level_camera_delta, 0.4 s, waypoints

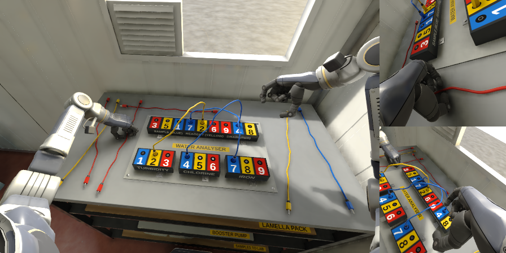R 246 335 383, -31 94 -16, -46 0 89, 39, tips 15 10 114, 15 84 116, 6 44 74, -10 40 66, -22 39 59. L -279 591 482, 0 100 0, -95 0 -32, 8, tips 17 -30 106, 18 -63 107, 6 -43 74, -10 -40 66, -22 -39 60. Base. Camera 1387, 0 73 68, 100 0 0

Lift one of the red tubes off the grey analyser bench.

R500500500500500500501t500500500i501500500m500499499r500500499l500500500 L500501500500500500496t500495500i500504501m500500499r500500499l500500500 B500500500
